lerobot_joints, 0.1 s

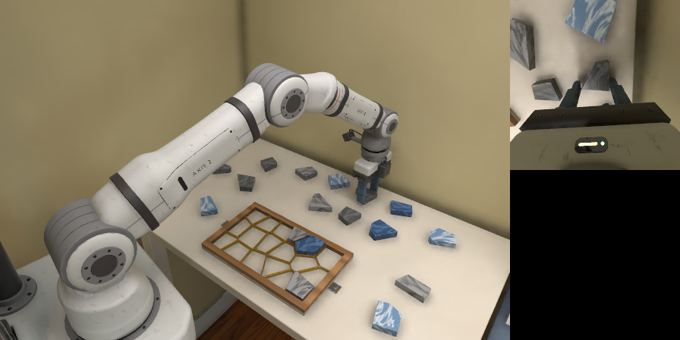R joints 2 64 59 0 57 83, 768 -27 25, 0 0 -100, 100 9 0, 55. Torso joints 556. Camera -22 -525 729, 51 64 -57, 77 -64 -3
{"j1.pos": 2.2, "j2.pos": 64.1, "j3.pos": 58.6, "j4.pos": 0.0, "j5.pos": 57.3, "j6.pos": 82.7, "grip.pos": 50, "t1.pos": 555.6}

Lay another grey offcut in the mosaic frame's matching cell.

{"j1.pos": 2.2, "j2.pos": 62.9, "j3.pos": 59.1, "j4.pos": 0.0, "j5.pos": 57.9, "j6.pos": 83.2, "grip.pos": 41, "t1.pos": 555.6}
